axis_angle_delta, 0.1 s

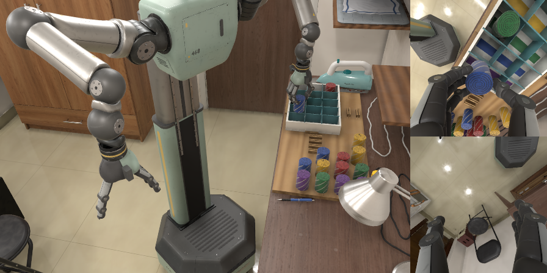R 420 -524 1188, 0 0 -100, 0 100 0, 126, tips 0 -75 145, 23 74 147, 0 74 147, -23 74 147. L 190 468 925, 1 0 -100, 41 91 0, 44, tips 0 33 145, 23 -20 146, 0 -29 146, -23 -19 147. Base. Camera 1081 -757 1880, -63 47 -61, 64 76 -7

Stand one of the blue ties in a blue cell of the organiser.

right position: 0.0 0.0 0.0
left position: -2.8 3.2 -0.7; rotation: 0.90 0.43 -0.01 0.3; gripper: 3.0; thumb: 0.0 -1.7 -0.4; index: 0.0 0.7 -0.2; middle: 0.0 0.8 -0.2; ring: 0.0 0.8 -0.2
base: 0.0 0.0 0.0
